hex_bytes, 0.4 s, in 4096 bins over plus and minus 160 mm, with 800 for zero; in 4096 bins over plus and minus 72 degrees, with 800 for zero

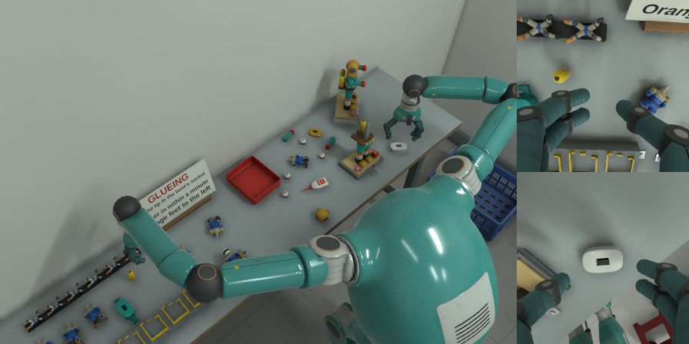R 456 1397 1208, 1 100 0, 100 -1 0, 69, tips 0 -43 146, 12 43 147, -12 43 147. L -376 1369 748, 1 100 1, 76 -1 65, 27, tips 0 22 146, 12 -22 147, -12 -21 147. Base. Camera 1475, -3 80 60, 100 3 0

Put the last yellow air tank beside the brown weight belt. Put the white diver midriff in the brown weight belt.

80080080080080080073B80080080080080080080080080088453588B8008027F3C9B800800800800800800800800800800800800
